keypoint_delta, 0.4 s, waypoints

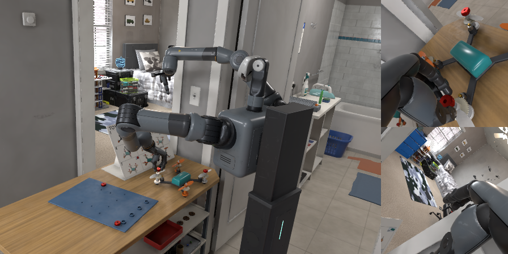R -109 357 1726, 11 90 41, -30 -37 88, 96, tips 17 -13 122, 29 106 123, 6 107 125, -18 107 121. L -104 731 1457, -3 100 2, -69 -1 -72, 18, tips 17 -29 123, 25 -63 125, 6 -63 124, -13 -42 57. Base. Camera 828, 3 32 95, 100 -8 0

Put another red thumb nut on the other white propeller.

R500500500t500500500i500500500m500500500r500500500 L499506503511499510490499489t501490497i500505498m500504498r500500500 B500500500
